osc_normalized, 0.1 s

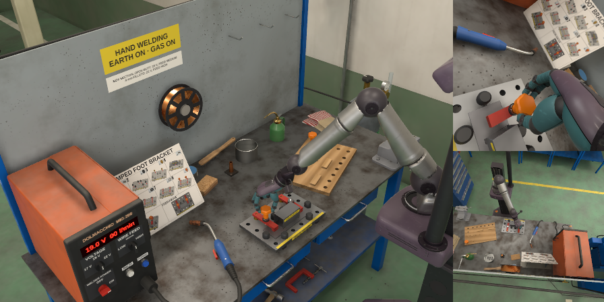R 507 338 109, -1 0 -100, 77 63 -1, 34, tips 15 23 124, 25 71 126, 6 72 125, -10 42 56, -22 42 51. Base. Camera -436 1335 1332, 63 -54 -57, -67 -74 -5

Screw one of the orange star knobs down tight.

[0.000, 0.000, 0.000, 0.003, 0.000, -0.168, 0.61, 0.000, 0.000, 0.000, 0.000, 0.000, 0.000, 0.000, 0.000, 0.000, 0.000, 0.000, 0.000, 0.000, 0.000, 0.000, 0.000, 0.000, 0.000]
